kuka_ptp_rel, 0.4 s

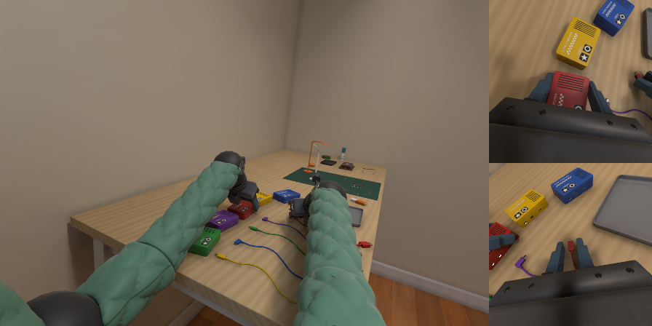R joints 50 -9 -17 44 36 -47 144, 1113 113 16, 58 56 -60, 69 -72 0, 24. L joints 39 -10 17 73 -13 -67 -8, 1055 271 22, 65 6 -75, 10 -100 1, 63. Torso joints 730. Camera 346 -148 360, 83 51 -23, 54 -83 9

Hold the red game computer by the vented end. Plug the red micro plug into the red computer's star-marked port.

R: PTP_REL {A1 0.04, A2 0.00, A3 -0.02, A4 -0.10, A5 0.00, A6 0.00, A7 0.00}
R: GRIP(0.0)
L: GRIP(53.4)
